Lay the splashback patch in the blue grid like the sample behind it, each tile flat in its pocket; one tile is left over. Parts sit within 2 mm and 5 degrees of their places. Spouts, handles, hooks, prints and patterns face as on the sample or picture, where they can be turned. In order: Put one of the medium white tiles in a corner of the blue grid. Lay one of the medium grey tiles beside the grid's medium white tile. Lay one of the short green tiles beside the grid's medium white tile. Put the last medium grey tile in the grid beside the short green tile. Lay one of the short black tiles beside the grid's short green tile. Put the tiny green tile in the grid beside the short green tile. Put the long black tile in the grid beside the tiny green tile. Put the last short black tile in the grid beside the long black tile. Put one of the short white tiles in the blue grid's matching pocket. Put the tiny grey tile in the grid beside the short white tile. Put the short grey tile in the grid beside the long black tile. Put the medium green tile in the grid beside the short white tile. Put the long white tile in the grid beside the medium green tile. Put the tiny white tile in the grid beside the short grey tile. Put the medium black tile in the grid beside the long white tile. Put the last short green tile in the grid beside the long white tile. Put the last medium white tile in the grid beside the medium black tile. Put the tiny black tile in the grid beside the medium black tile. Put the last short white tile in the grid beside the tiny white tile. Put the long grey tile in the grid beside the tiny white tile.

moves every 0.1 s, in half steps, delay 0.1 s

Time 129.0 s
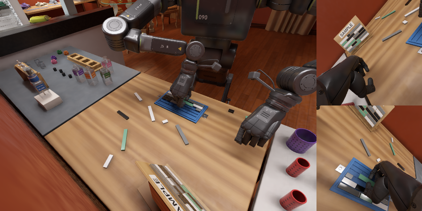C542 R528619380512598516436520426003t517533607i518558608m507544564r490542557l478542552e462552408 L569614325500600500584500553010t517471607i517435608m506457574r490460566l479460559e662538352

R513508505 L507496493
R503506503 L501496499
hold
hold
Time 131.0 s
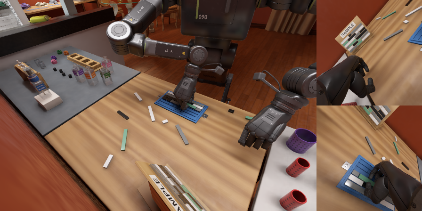C542 R529623381512598517438520424003t517533607i518558608m507544564r490542557l478542552e464555408 L569614324500600500585500553010t517471607i517435608m506457574r490460566l479460559e662538352

R497500500495500494500
hold
hold
R499498501
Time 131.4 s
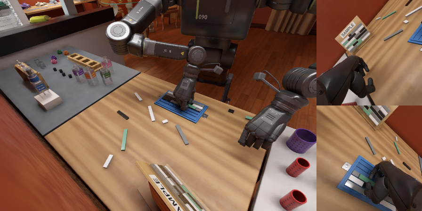C542 R529624380514598514438520424003t517533607i518558608m507544564r490542557l478542552e462555409 L569614324500600500585500553010t517471607i517435608m506457574r490460566l479460559e662538352

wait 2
Rt500502499i500498499
Rt499500500i500499500
Rt500499500i500501500
Rt500498500i500502500
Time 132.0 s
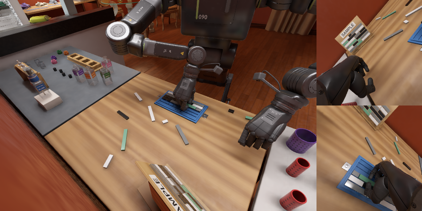C542 R529624380514598514438520424003t517533607i518558608m507544564r490542557l478542552e462555409 L569614324500600500585500553010t517471607i517435608m506457574r490460566l479460559e662538352

Rt500497500i499504500
Ri499505500m500499505r500498503l501498503
Rt501499500m500499507r500497504l500499503
Rm500499507r500499506l501498504
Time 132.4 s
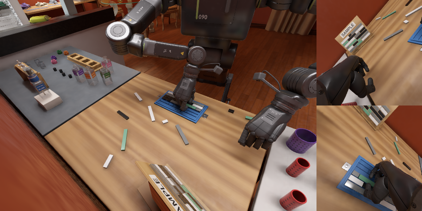C542 R529624380514598514438520424008t517530607i518563608m507543569r491540560l479540554e462555409 L569614324500600500585500553010t517471607i517435608m506457574r490460566l479460559e662538352

Rt500501500m500500505l501498503
Rm500500502r500501503l501499503
Rm500501501l500500502
hold
hold
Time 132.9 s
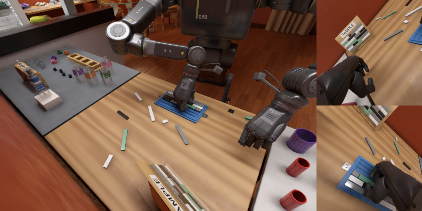C542 R529624380514598514438520424008t517531607i518564608m507544573r491540565l479539558e462555409 L569614324500600500585500553010t517471607i517435608m506457574r490460566l479460559e662538352

R499492501t500498500i500501500r500500501l500500501
R497482503m500500501
R487476501500504500500i500501499
R476474498500512500500
R454476494499522501500e474480513
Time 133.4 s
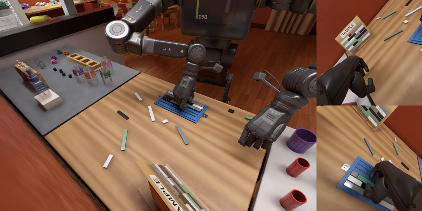C542 R527620380515598514435520426010t517529607i518565608m507544574r491540566l479539559e460554410 L569614324500600500585500553010t517471607i517435608m506457574r490460566l479460559e662538352

R431480490497530503500e465478524
R408488487497540506500e458484537
R394496483497548506500e457488542
R389502483500550506500
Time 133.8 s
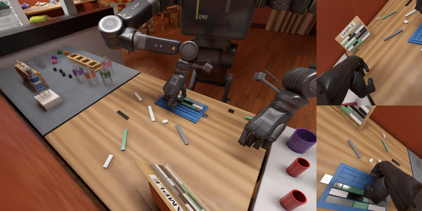C542 R512617377515598509420517442010t517529607i518565608m507544574r491540566l479539559e452550417 L569614324500600500585500553010t517471607i517435608m506457574r490460566l479460559e662538352

R397506484500546506500
R413510486500540506500
R432514492498532504500
R454512494498522504500
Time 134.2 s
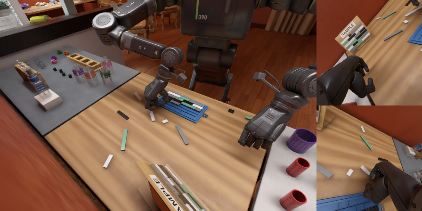C542 R493619374514599504406514470010t517529607i518565608m507544574r491540566l479539559e447550424 L569614324500600500585500553010t517471607i517435608m506457574r490460566l479460559e662538352

R472512496500512503500
R486508499
R496504501
hold
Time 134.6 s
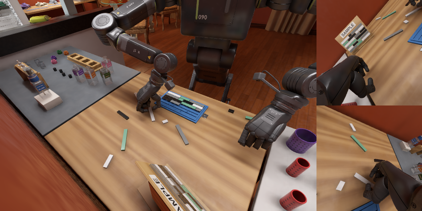C542 R487621373513599503403513478010t517529607i518565608m507544574r491540566l479539559e447551425 L569614324500600500585500553010t517471607i517435608m506457574r490460566l479460559e662538352

hold
hold
R500506503
R500514503e503502497
R500516503
